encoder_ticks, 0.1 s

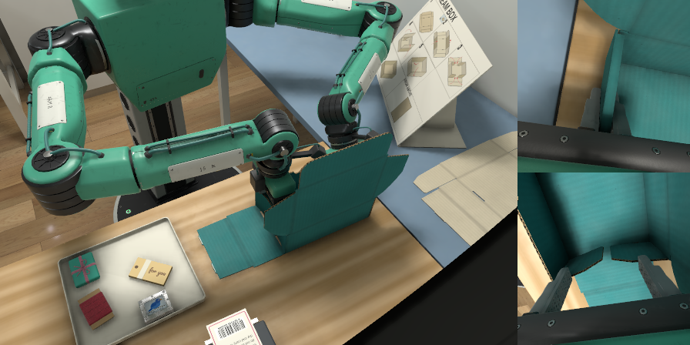R joints 91 20 -88 91 91 -92 -5, 586 -21 883, -1 1 -100, 97 -23 -1, 87. L joints 83 48 -92 112 53 -67 63, 642 191 827, 56 -9 -82, -15 -99 0, 10. Torso joints 507. Base. Camera 1005 -370 1585, -54 40 -74, 59 81 1
3080,2275,1052,3089,3086,996,1991,87,2991,2592,1002,3322,2646,1282,2767,10,507,0,0,2048

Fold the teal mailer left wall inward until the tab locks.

3088,2275,1056,3093,3088,986,1993,88,2967,2590,989,3321,2586,1303,2798,0,504,0,0,2048
